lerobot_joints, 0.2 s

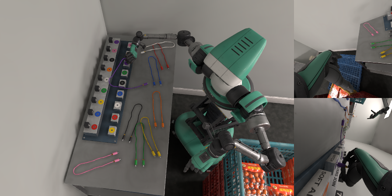R joints 147 118 -130 75 -37 69 26, 431 -609 61, 89 -8 -44, 14 99 11, 1, tips 15 35 106, 18 59 108, 6 45 62, -11 43 56, -22 42 51. L joints 112 65 -61 101 81 -97 33, 518 312 316, 0 0 -100, -100 0 0, 72, tips 15 12 123, 16 -105 124, 6 -43 74, -10 -40 66, -22 -39 60. Torso joints 193. Base. Camera 846 467 1412, -25 -45 -86, -86 51 -2
{"right_j1.pos": 147.0, "right_j2.pos": 117.5, "right_j3.pos": -129.7, "right_j4.pos": 74.9, "right_j5.pos": -36.9, "right_j6.pos": 69.1, "right_j7.pos": 25.8, "right_grip.pos": 1, "right_thumb_x.pos": 14.7, "right_thumb_y.pos": 35.4, "right_thumb_z.pos": 105.9, "right_index_x.pos": 18.2, "right_index_y.pos": 58.5, "right_index_z.pos": 108.1, "right_middle_x.pos": 6.2, "right_middle_y.pos": 45.0, "right_middle_z.pos": 62.4, "right_ring_x.pos": -10.5, "right_ring_y.pos": 43.1, "right_ring_z.pos": 55.8, "right_little_x.pos": -22.1, "right_little_y.pos": 41.9, "right_little_z.pos": 50.6, "left_j1.pos": 112.2, "left_j2.pos": 65.4, "left_j3.pos": -61.4, "left_j4.pos": 101.2, "left_j5.pos": 80.8, "left_j6.pos": -96.9, "left_j7.pos": 32.6, "left_grip.pos": 75, "left_thumb_x.pos": 15.2, "left_thumb_y.pos": 12.3, "left_thumb_z.pos": 123.0, "left_index_x.pos": 15.6, "left_index_y.pos": -105.5, "left_index_z.pos": 123.8, "left_middle_x.pos": 6.1, "left_middle_y.pos": -43.4, "left_middle_z.pos": 74.1, "left_ring_x.pos": -10.2, "left_ring_y.pos": -40.2, "left_ring_z.pos": 66.4, "left_little_x.pos": -21.6, "left_little_y.pos": -39.0, "left_little_z.pos": 59.9, "t1.pos": 193.4, "forward.pos": 0.0, "left.pos": 0.0, "turn_left.pos": 0.0}

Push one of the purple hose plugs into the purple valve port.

{"right_j1.pos": 150.1, "right_j2.pos": 117.1, "right_j3.pos": -134.8, "right_j4.pos": 71.2, "right_j5.pos": -33.6, "right_j6.pos": 70.4, "right_j7.pos": 24.0, "right_grip.pos": 0, "right_thumb_x.pos": 21.8, "right_thumb_y.pos": 61.4, "right_thumb_z.pos": 87.4, "right_index_x.pos": 24.8, "right_index_y.pos": 32.6, "right_index_z.pos": 86.6, "right_middle_x.pos": 6.2, "right_middle_y.pos": 44.2, "right_middle_z.pos": 62.8, "right_ring_x.pos": -10.8, "right_ring_y.pos": 43.4, "right_ring_z.pos": 55.6, "right_little_x.pos": -21.4, "right_little_y.pos": 41.0, "right_little_z.pos": 51.2, "left_j1.pos": 112.3, "left_j2.pos": 64.9, "left_j3.pos": -61.5, "left_j4.pos": 100.9, "left_j5.pos": 80.6, "left_j6.pos": -97.0, "left_j7.pos": 32.7, "left_grip.pos": 75, "left_thumb_x.pos": 15.1, "left_thumb_y.pos": 12.0, "left_thumb_z.pos": 123.1, "left_index_x.pos": 15.8, "left_index_y.pos": -105.7, "left_index_z.pos": 124.2, "left_middle_x.pos": 6.1, "left_middle_y.pos": -43.4, "left_middle_z.pos": 74.0, "left_ring_x.pos": -10.4, "left_ring_y.pos": -40.3, "left_ring_z.pos": 67.0, "left_little_x.pos": -21.3, "left_little_y.pos": -39.1, "left_little_z.pos": 59.8, "t1.pos": 192.8, "forward.pos": 0.0, "left.pos": 0.1, "turn_left.pos": 0.0}
